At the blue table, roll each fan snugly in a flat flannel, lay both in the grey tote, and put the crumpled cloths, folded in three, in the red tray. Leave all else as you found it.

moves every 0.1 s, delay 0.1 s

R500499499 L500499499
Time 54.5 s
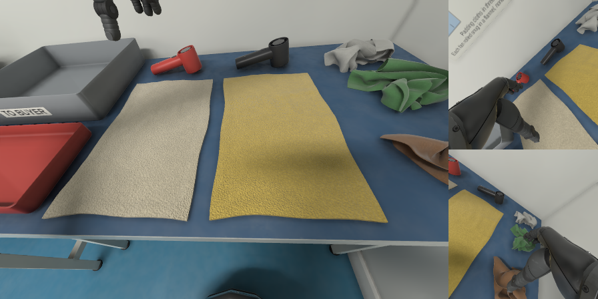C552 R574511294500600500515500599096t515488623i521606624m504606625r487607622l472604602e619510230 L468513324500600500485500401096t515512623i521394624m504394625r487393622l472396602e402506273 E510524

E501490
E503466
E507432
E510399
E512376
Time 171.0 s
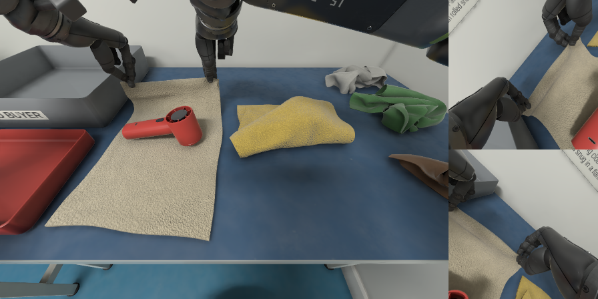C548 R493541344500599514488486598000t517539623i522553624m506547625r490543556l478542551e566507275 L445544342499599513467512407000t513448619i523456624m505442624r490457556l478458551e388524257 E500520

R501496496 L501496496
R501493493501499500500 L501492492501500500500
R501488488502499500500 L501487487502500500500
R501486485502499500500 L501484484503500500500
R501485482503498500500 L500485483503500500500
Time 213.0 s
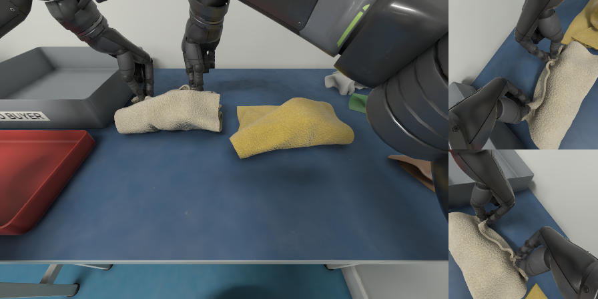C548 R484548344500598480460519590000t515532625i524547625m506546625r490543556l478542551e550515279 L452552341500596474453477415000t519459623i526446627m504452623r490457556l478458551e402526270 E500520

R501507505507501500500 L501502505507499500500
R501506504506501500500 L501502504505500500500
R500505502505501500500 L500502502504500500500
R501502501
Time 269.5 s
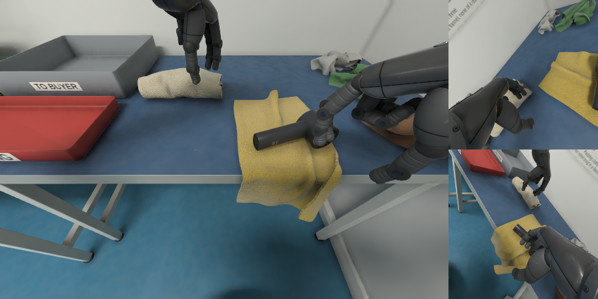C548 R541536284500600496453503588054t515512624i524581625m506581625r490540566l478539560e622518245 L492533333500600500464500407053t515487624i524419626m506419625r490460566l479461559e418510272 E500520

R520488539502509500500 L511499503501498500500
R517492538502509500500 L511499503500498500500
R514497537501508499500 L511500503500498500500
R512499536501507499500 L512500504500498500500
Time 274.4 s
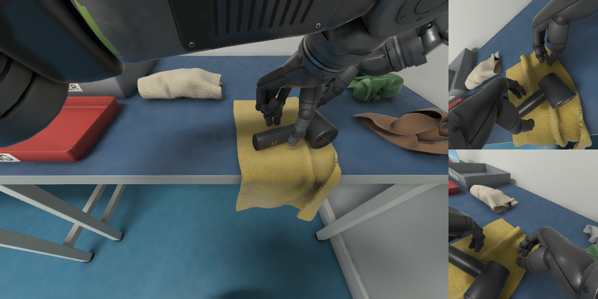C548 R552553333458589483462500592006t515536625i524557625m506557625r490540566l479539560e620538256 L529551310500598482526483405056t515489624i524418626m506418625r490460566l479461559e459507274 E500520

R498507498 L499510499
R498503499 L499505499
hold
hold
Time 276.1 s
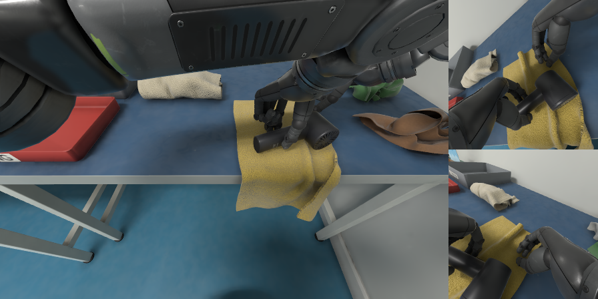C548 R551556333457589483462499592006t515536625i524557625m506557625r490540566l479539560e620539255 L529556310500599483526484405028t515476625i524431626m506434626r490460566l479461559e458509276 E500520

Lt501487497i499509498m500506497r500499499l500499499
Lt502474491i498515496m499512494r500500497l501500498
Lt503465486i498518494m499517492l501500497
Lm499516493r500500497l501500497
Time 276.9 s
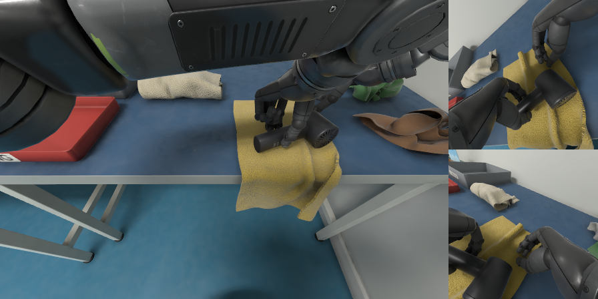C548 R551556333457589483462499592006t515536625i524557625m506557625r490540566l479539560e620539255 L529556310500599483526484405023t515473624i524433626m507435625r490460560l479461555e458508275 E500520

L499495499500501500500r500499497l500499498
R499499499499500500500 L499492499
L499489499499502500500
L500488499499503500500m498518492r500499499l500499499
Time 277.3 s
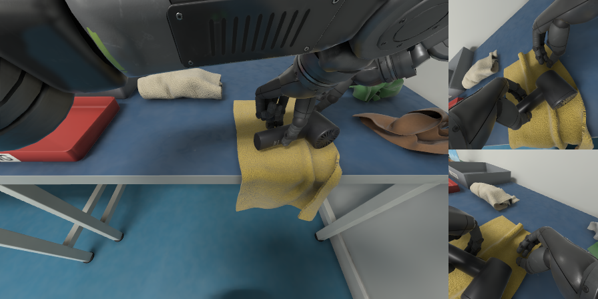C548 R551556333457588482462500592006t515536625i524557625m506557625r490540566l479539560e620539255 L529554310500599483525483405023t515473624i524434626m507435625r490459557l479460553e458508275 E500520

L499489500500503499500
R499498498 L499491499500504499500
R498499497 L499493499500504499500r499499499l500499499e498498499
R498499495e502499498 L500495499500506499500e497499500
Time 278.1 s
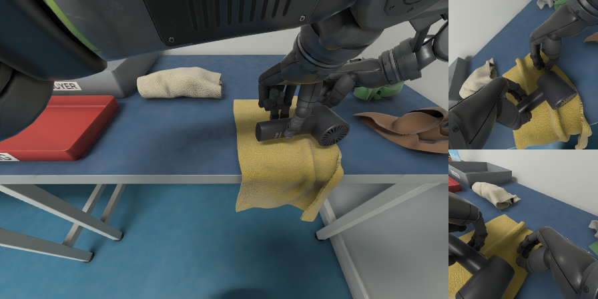C548 R551556329457588482462500593006t515536625i524557625m506557625r490540566l479539560e622539253 L530549309500598482510482402023t515473624i524434626m506435625r490458556l478458551e455506275 E500520

R499501489 L500499498500508498500
R499500492 L500498499500505499500
L499498499500502499500
L499498499
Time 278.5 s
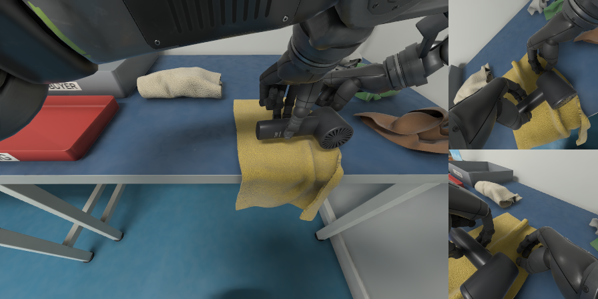C548 R551557326457588482462500593006t515536625i524557625m506557625r490540566l479539560e624539251 L530549309500598482501482402023t515473624i524434626m506435625r490458556l478458551e453507276 E500520

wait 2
R498499499
R498500499
hold
R498501498
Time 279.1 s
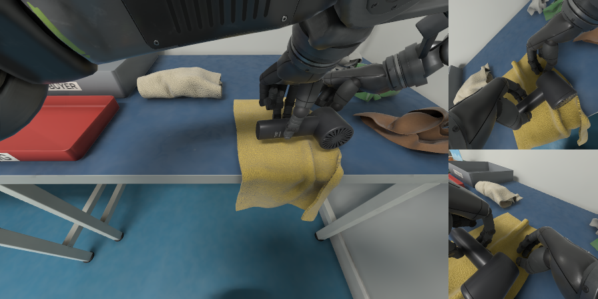C548 R550557326457588482462500592006t515536625i524557625m506557625r490540566l479539560e624539251 L530549309500598482501482402023t515473624i524434626m506435625r490458556l478458551e452507276 E500520

hold
R498501498
hold
hold
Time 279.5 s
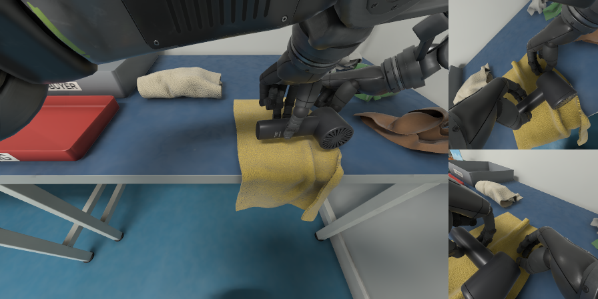C548 R550558326457588482462500592006t515536625i524557625m506557625r490540566l479539560e624539251 L530549309500598482501482402023t515473624i524434626m506435625r490458556l478458551e452507276 E500520

R499499499m500501500
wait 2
R500499499
R502500499
R504500498m500501501
R506501498
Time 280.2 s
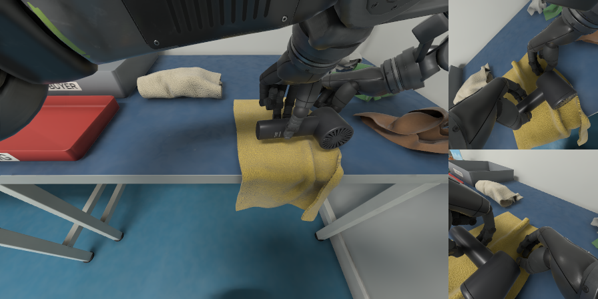C548 R551558326457588482462500592006t515536625i524557625m506558625r490540566l479539560e624540251 L530549309500598482501482402023t515473624i524434626m506435625r490458556l478458551e453507276 E500520

R508501498
R509502498m500499500
R510503498
R510504498
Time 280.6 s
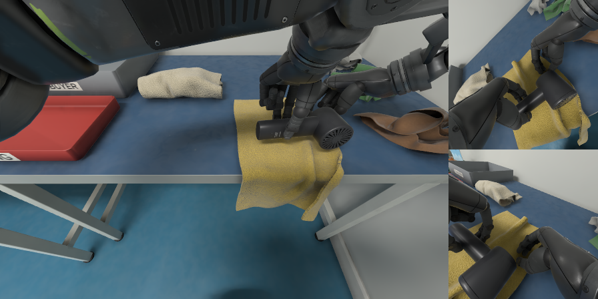C548 R553558325456588482462500592007t515536625i524557625m507560626r490540566l479539560e625540249 L530550309500598482501482402023t515473624i524434626m506435625r490458556l478458551e453508276 E500520

R511505498m499497499
R512505498m499496498
R512506499m498494498
R512506499
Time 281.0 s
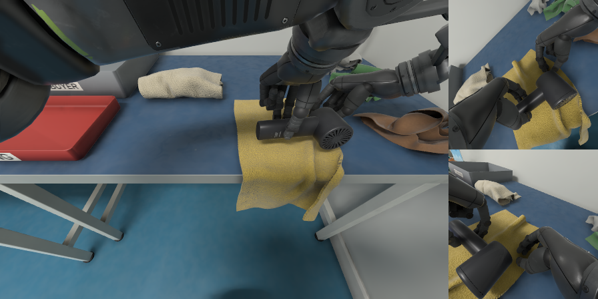C548 R557558325456588483462499592008t515536625i524557625m508561626r490540566l479539560e627541248 L530550310500598482501482402023t515473624i524434626m506435625r490458556l478458551e453508276 E500520

R511506498m498493498
R510507498m498493498
R508507499m498492497
R506507499m498491497
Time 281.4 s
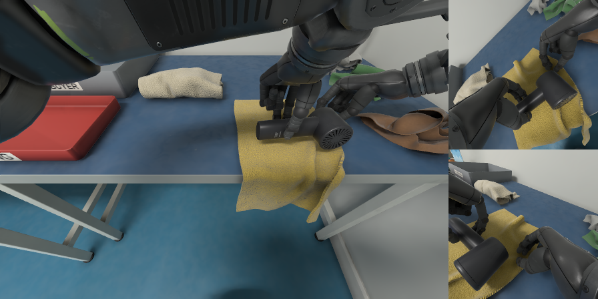C548 R559558325456588483461498592008t515536625i524557625m507561626r490540566l479539560e628542246 L530550310500598482501482402023t515473624i524434626m506435625r490458556l478458551e453508276 E500520

Rm498491497
Rm498491497
Rm498490497
hold
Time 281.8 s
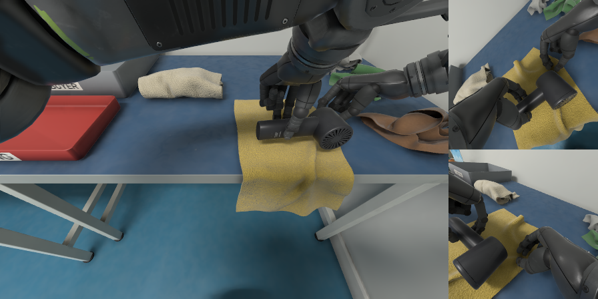C548 R560558325456588483461498592007t515536625i524557625m506560626r490540566l479539560e628542246 L530550310500598482501482402023t515473624i524434626m506435625r490458556l478458551e453508276 E500520

Rm499490497
hold
hold
R503503498t500497500i500503500m499493497 L499499499
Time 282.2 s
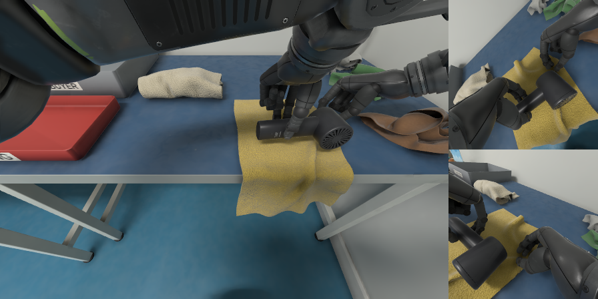C548 R560558325456588483461498592006t515536625i524557625m506558626r490540566l479539560e628542246 L530550310500598482501482402023t515473624i524434626m506435625r490458556l478458551e453508276 E500520

R502500499498501498500t500492500i500508500m499500497 L499499498500501500500
R501496499498501497500t500487500i500513501m498508498 L498500498
R500492500499501497500t500483500i500516500m498518499 L497500497501501499500
R499488501500501497500t500486500i500513500m499522500 L496500497501501499500
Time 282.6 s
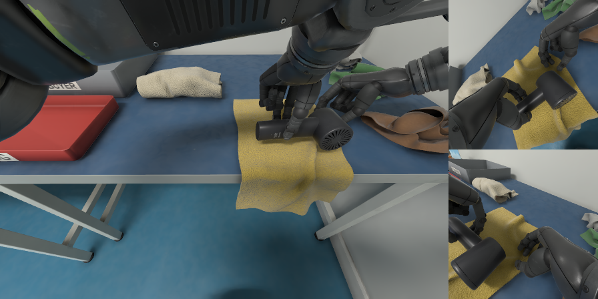C548 R560558324458589482462501593022t515527625i524567626m505561623r490540566l479539560e627541246 L530550309499598482500482402023t515473624i524434626m506435625r490458556l478458551e452508276 E500520

R498488501500500497500m501515501 L496501497
R497489502501500496500i500504500m502506502 L497501497
R498491502501500496500m502500502 L498502498
R498491503502501496500 L498502498500501499500
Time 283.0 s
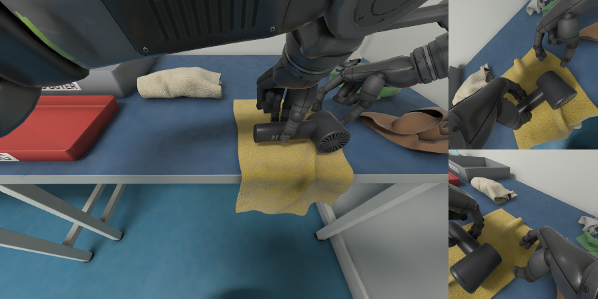C548 R560554325461591482463502593048t515516625i524578625m506580625r490540566l479539560e625539248 L529551308500599483499483401023t515473624i524434626m506435625r490458556l478458551e450508276 E500520

R498491504502501496500 L498502498
R497491506502500496500 L498502498
R497491507501500495500 L499502498
R498491508502500495500 L499503498
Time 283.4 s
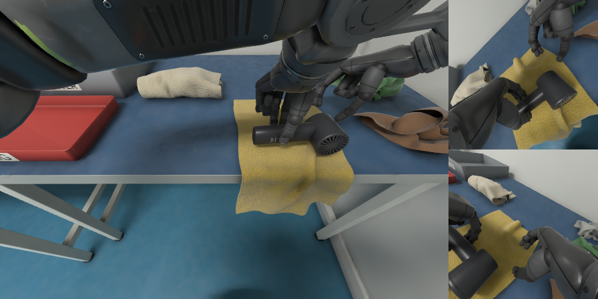C548 R560551328466593485463502593048t515515625i524578625m506578625r490540566l479539560e624537250 L528552308500599483498483402023t515473624i524434626m506435625r490458556l478458551e449508276 E500520

R497492509502501494500 L499502498500501500500
R497492510502501494500 L498502498
R496492511502500494500 L498502499
R497492511503500494500 L498502499
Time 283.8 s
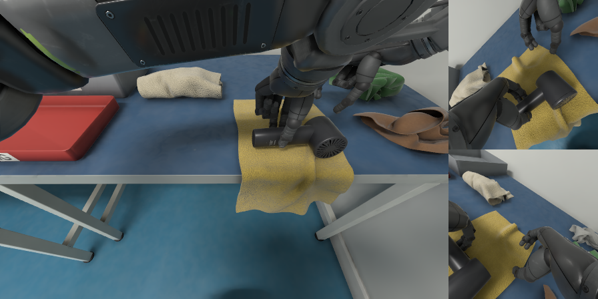C548 R559548332473595487464502593048t515515625i524578625m506578625r490540566l479539560e620534254 L528553307500598483497483402023t515473624i524434626m506435625r490458556l478458551e449509277 E500520

R497493512503500493500 L499502499
R497494510503500494500 L499502499
R497496508502500496500 L499501499
R498498504501500498500 L499500499
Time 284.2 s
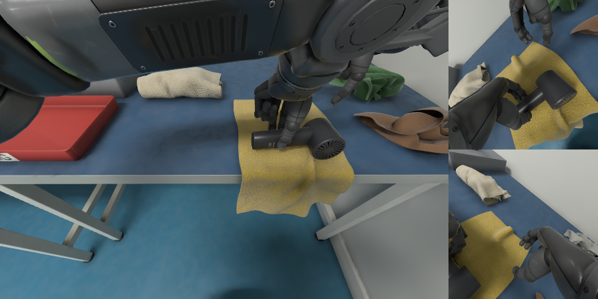C548 R559546336480598490464502593048t515515625i524578625m506578625r490540566l479539560e616531258 L528555307500599483497483402023t515473624i524434626m506435625r490458556l478458551e449510277 E500520

R499498501
hold
hold
L498499499t502470489i498517494m499515494r500499500
L498500498t501486497i499508498m500507498
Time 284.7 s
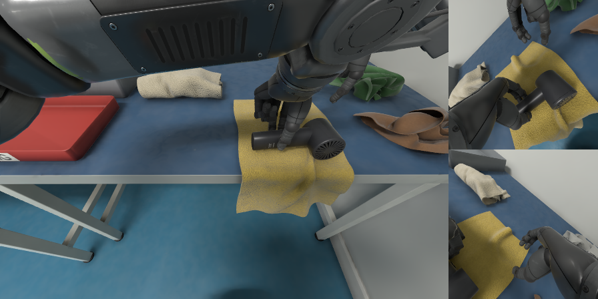C548 R559546337481598491464502593048t515515625i524578625m506578625r490540566l479539560e615530259 L528555307500599483497483402023t515473624i524434626m506435625r490458556l478458551e449510277 E500520

Lt500501500i500499500m501500500r500501500
Lm500499500r500501500
Lt500501500i500498500m500498500
Lt500501500i500498500m499498500
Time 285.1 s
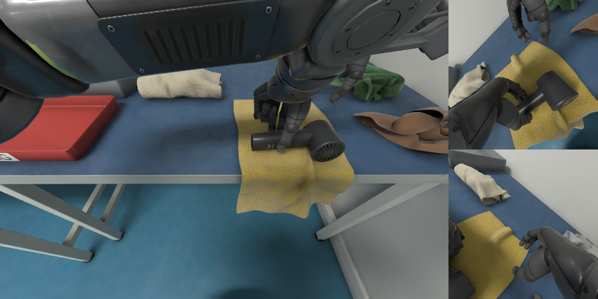C548 R559546337481598491464502593048t515515625i524578625m506578625r490540566l479539560e615530259 L528555307500599483497483402028t515475625i524432626m507433625r490458556l478458551e448510277 E500520

Lt500503500i500496500m500496500
Lt500509500i500492500m500491500r500500503l501502504
Lt500509500i500491500m500490500r500501503l500501503
Lr500501507l501502506
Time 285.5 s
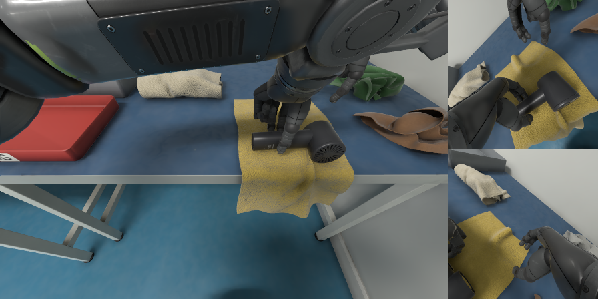C548 R559546337481598491464502593048t515515625i524578625m506578625r490540566l479539560e615530259 L528555307500598483497483402040t515481625i524426626m507427626r490459558l478459553e448510277 E500520

Lt500502500l500500503
Ll500500503
Lr500500502l500500502
R499498500501500499500 L499496499r500500502
R498498500501500498500 L499492499r500500502
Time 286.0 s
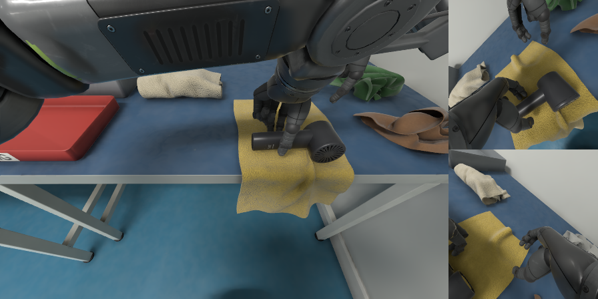C548 R559546337481598491464502593048t515515625i524578625m506578625r490540566l479539560e616530259 L528555307500598483497483402049t515485625i524421626m506422626r490460564l478460558e448510277 E500520

R496497501502500497500 L499487499l501500501e503494497
R495497503502501497500 L499482500e502493496
R495496504503501496500 L499480500e503491495
R495497504503500496500 L498481500l500501501
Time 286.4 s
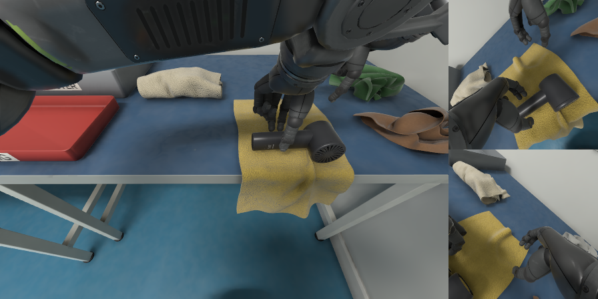C548 R558546338484599493465501594048t515515625i524578625m506578625r490540566l479539560e615530260 L528551307500599483497483402048t515485625i524421626m506422626r490460566l479460559e449508276 E500520

R495497504502500496500 L498482500500501500500
R496498504502500497500 L498485500
R496498504502500497500 L497487503501502499500
R496499504502500496500 L493489508502503499500
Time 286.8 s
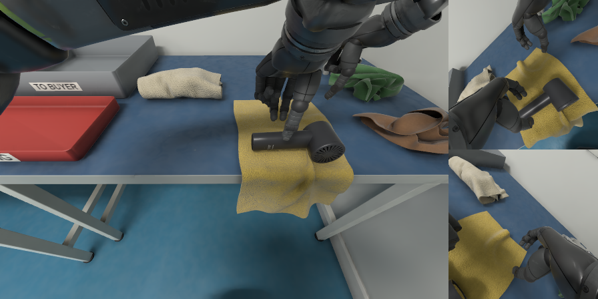C548 R557545340489599496465500594048t515515625i524578625m506578625r490540566l479539560e613528261 L527545308500598483496483402048t515485625i524421626m506422626r490460566l479461560e449505275 E500520

R496500504501500496500 L488490516504506500500
R496501503501500497500 L484491523505508500500
R497502503501500497500 L482493529506510500500
R498502503501500497500 L481494532507510499500
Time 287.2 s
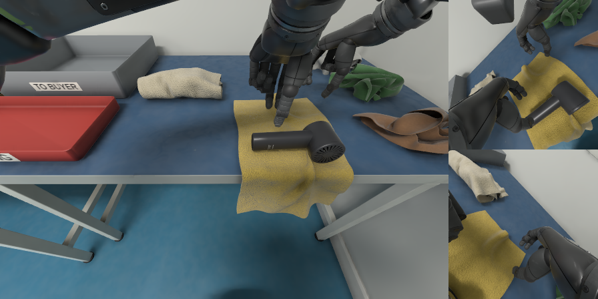C548 R556546342494600497465500594048t515515625i524578625m506578625r490540566l479539560e611528263 L524541314499599487489487401048t515485625i524421626m506422626r490460566l478461560e446506275 E500520

R497501503501500497500 L482496531507510499500
R498500503501500498500 L485497527505508499500e488507503
R498500502501500498500 L489500524504506499500
R498501502501500498500 L491502522503505499500
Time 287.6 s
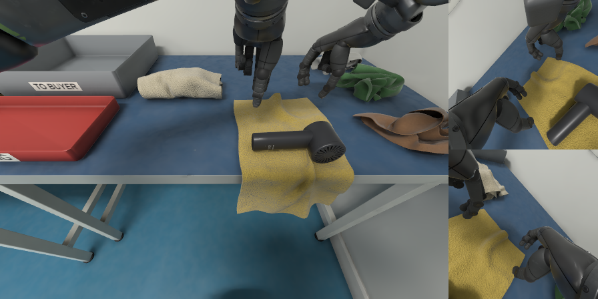C548 R555547344497600499465500594048t515515625i524578625m506578625r490540566l479539560e610527264 L518540326499600495477494403048t515485625i524421626m506422626r490460566l478461560e440509276 E500520

R498502502 L491506521503504499500
R498502502501500499500 L491509521503504499500
R498501501501500499500 L493511520502504499500
R498500501 L495513519502503499500
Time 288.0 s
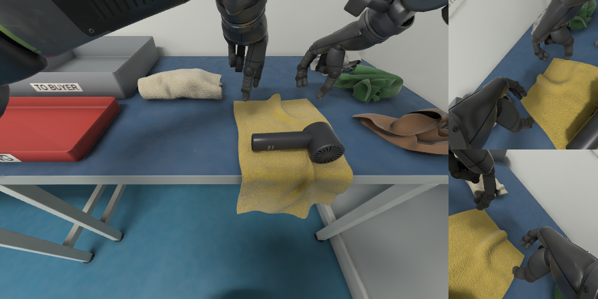C548 R555548345499600500465500594048t515515625i524578625m506578625r490540566l479539560e609527264 L514543335500600498471498404048t515485625i524421626m506422626r490460566l478461560e437512278 E500520

R498500501500500499500 L496513516501502500500
L497511512501502500500
L498507507
L499503503
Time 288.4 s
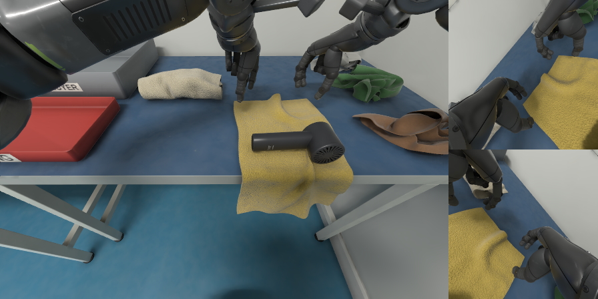C548 R555549346500600500465500594048t515515625i524578625m506578625r490540566l479539560e608528265 L513548342500600500467499406048t515485625i524421626m506422626r490460566l478461560e437517280 E500520

R499498499
hold
hold
R500501499 L499501499
R500504498500501500500 L499503499
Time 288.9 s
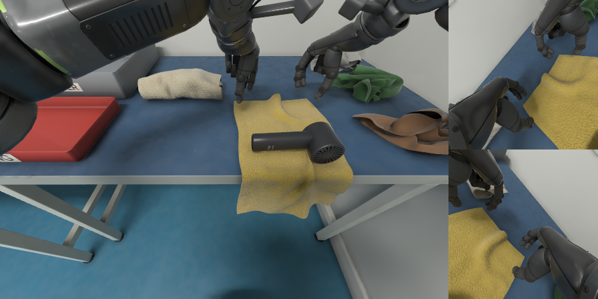C548 R555549346500600500465500594048t515515625i524578625m506578625r490540566l479539560e608527265 L513549343500600500467500406048t515485625i524421626m506422626r490460566l478461560e437518280 E500520

R501507498 L499506499
R501509497501502500500 L499509498
R502510497 L499510498
R502510497 L499510498e498504501
